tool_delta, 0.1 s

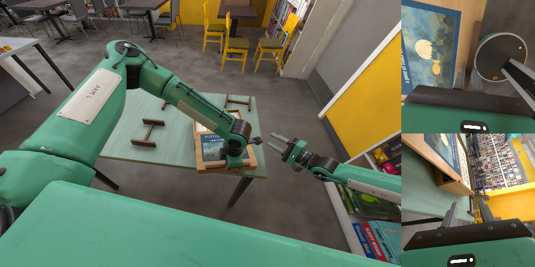R 323 533 387, -63 17 76, -1 -98 21, 45. L 114 556 274, 0 100 -1, 7 -1 -100, 13. Base. Camera 641, 0 78 62, 100 0 0

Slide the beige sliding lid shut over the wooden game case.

R500500500 L500457499502500500487 B500500500
